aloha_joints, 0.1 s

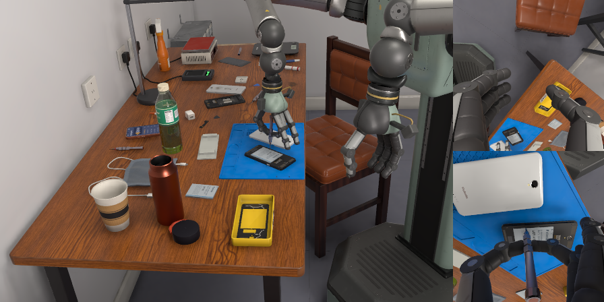R joints 105 47 -113 128 -71 -4 57, 429 -197 59, 9 3 -100, -37 93 0, 5, tips 0 -13 129, 23 81 144, 0 10 131, -23 81 144. L joints 139 55 -126 125 -76 15 -26, 472 291 216, 18 0 -98, 98 -2 18, 52, tips 0 36 145, 23 -34 146, 0 -34 146, -23 -34 146. Torso joints 628. Base. Camera 1056 971 770, -33 -80 -49, -90 42 -8
[2.429, 0.963, -2.201, 2.185, -1.320, 0.264, -0.450, 0.42, 0.000, 0.036, 0.145, 0.023, -0.034, 0.146, 0.000, -0.034, 0.146, -0.023, -0.034, 0.146, 1.830, 0.813, -1.979, 2.235, -1.241, -0.074, 1.001, 0.04, 0.000, -0.013, 0.129, 0.023, 0.081, 0.144, 0.000, 0.010, 0.131, -0.023, 0.081, 0.144, 0.628, 0.000, 0.000, 0.000]

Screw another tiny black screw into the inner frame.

[2.427, 0.963, -2.202, 2.185, -1.318, 0.261, -0.450, 0.41, 0.000, 0.036, 0.145, 0.023, -0.034, 0.146, 0.000, -0.034, 0.147, -0.023, -0.034, 0.147, 1.826, 0.762, -1.983, 2.221, -1.274, -0.087, 1.559, 0.00, 0.000, 0.009, 0.112, 0.023, 0.082, 0.144, 0.000, -0.024, 0.098, -0.023, 0.082, 0.144, 0.629, 0.000, 0.000, 0.000]
